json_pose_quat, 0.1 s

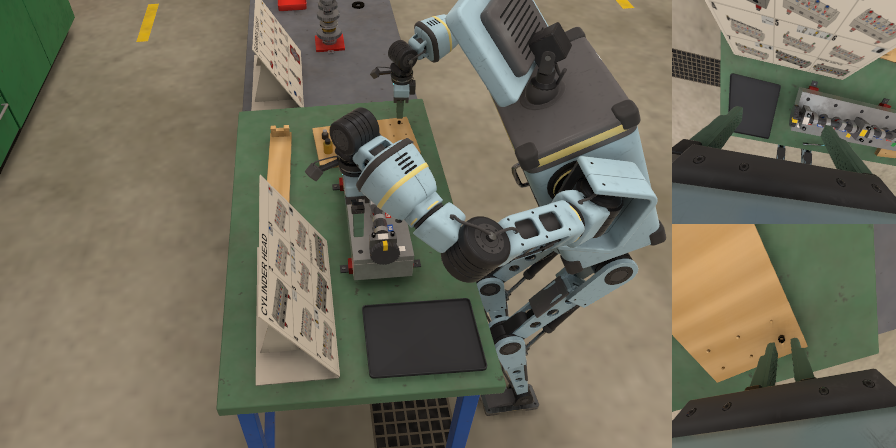R 345 -499 63, 1 0 -100, -13 -99 0, 20. L 550 212 338, 0 0 -100, 0 -100 0, 110. Base. Camera 618 1098 1229, -2 -69 -72, -100 7 -4
{"right": {"position": [0.345, -0.499, 0.063], "rotation": [0.000, 0.998, -0.064, 0.003], "gripper": 0.020}, "left": {"position": [0.550, 0.212, 0.338], "rotation": [0.001, 1.000, 0.000, 0.000], "gripper": 0.110}, "base": [0.000, 0.000, 0.000]}

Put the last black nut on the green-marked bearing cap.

{"right": {"position": [0.346, -0.497, 0.050]}}
